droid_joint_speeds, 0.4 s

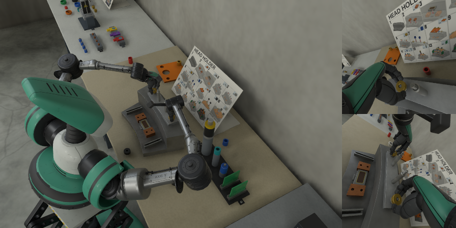R joints 137 50 -111 113 97 -51 20, 528 -83 161, 0 -1 -100, 73 68 0, 27, tips 16 26 125, 24 67 125, 6 68 125, -10 41 66, -21 39 60. L joints 121 39 -94 102 66 -86 82, 603 113 163, 2 -2 -100, -95 -30 -1, 27, tips 14 -25 125, 24 -66 125, 6 -68 125, -10 -41 66, -21 -39 59. Torso joints 143. Base. Camera -130 -701 1168, 49 46 -74, 68 -73 -1

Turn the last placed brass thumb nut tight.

[-0.02, 0.02, 0.02, -0.02, 0.04, 0.01, -0.09, 0.90, 0.002, 0.019, -0.006, -0.001, -0.009, -0.001, 0.000, -0.009, -0.003, -0.002, 0.000, -0.011, 0.002, 0.000, -0.008, 0.00, -0.03, 0.00, -0.02, -0.01, -0.04, 0.05, 0.91, 0.006, -0.038, -0.011, -0.002, 0.020, -0.004, 0.000, 0.018, -0.006, 0.000, 0.000, -0.010, 0.001, -0.001, -0.011, 0.000, 0.000, 0.000, 0.000]
